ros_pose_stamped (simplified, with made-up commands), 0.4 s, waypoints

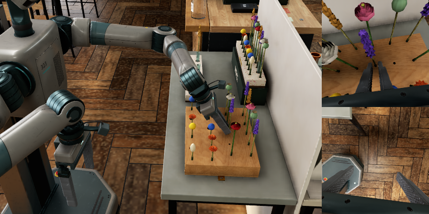R 378 -424 186, 0 0 -100, 0 -100 0, 128. L 784 20 71, 54 5 -84, 9 -100 0, 17. Base. Camera 715 -1048 926, -14 80 -58, 99 16 -1
right_pose: {position: {x: 0.3780, y: -0.4236, z: 0.1865}, orientation: {x: -1.000, y: 0.001, z: 0.001, w: 0.000}}
right_gripper: {position: 0.1280}
left_pose: {position: {x: 0.7839, y: 0.0196, z: 0.0705}, orientation: {x: -0.958, y: -0.044, z: -0.284, w: 0.013}}
left_gripper: {position: 0.0166}
base: {forward: 0.0000, left: 0.0000, turn_left: 0.000}

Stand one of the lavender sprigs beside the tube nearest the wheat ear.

right_pose: {position: {x: 0.3776, y: -0.4235, z: 0.1866}, orientation: {x: -1.000, y: 0.001, z: 0.000, w: 0.000}}
left_pose: {position: {x: 0.7883, y: 0.0199, z: 0.0638}, orientation: {x: -0.957, y: -0.044, z: -0.286, w: 0.013}}
